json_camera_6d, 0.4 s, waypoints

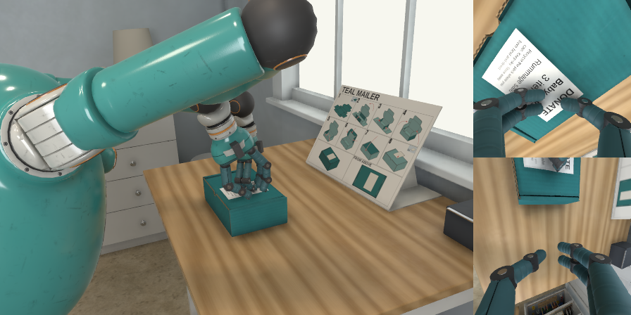R 37 66 850, 42 79 44, 84 -53 15, 17, tips 0 -18 145, 12 16 147, -12 16 146. L 49 82 1073, 17 94 31, 47 -35 81, 22, tips 0 20 129, 12 -17 129, -12 -20 131. Base. Camera 524, -7 -94 -34
{"right": {"position": [0.037, 0.066, 0.850], "rotation": [-0.354, -0.307, 0.884, 0.836, -0.527, 0.152], "gripper": 0.017, "thumb": [0.000, -0.018, 0.145], "index": [0.012, 0.016, 0.147], "middle": [-0.012, 0.016, 0.146]}, "left": {"position": [0.049, 0.082, 1.073], "rotation": [-0.867, -0.008, 0.499, 0.470, -0.349, 0.811], "gripper": 0.022, "thumb": [0.000, 0.020, 0.129], "index": [0.012, -0.017, 0.129], "middle": [-0.012, -0.020, 0.131]}, "base": [0.000, 0.000, 0.000]}

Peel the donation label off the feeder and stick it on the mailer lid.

{"right": {"position": [0.036, 0.068, 0.851], "rotation": [-0.352, -0.303, 0.886, 0.837, -0.526, 0.152], "gripper": 0.018, "thumb": [0.000, -0.018, 0.146], "index": [0.012, 0.017, 0.146], "middle": [-0.012, 0.016, 0.146]}, "left": {"position": [0.015, 0.097, 1.068], "rotation": [-0.871, -0.006, 0.490, 0.462, -0.343, 0.818], "gripper": 0.024, "thumb": [0.000, 0.020, 0.129], "index": [0.012, -0.020, 0.131], "middle": [-0.012, -0.019, 0.130]}, "base": [0.000, 0.000, 0.000]}
